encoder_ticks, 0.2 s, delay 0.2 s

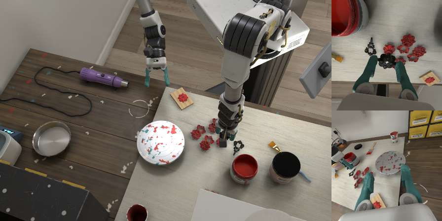R joints 27 68 36 125 -58 -40 -26, 401 57 184, 39 84 -38, 90 -43 0, 60. L joints 32 48 -2 136 -21 -4 19, 259 314 94, 0 0 -100, 53 -85 0, 40. Torso joints 765. Camera 635 724 1256, -17 -45 -88, -89 45 -6
2354,2824,2462,3474,1390,1593,1756,60,2409,2589,2024,3594,1814,2004,2270,40,765

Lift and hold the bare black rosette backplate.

2354,2823,2462,3475,1390,1593,1755,60,2222,2515,2104,3541,1798,2146,2235,39,765
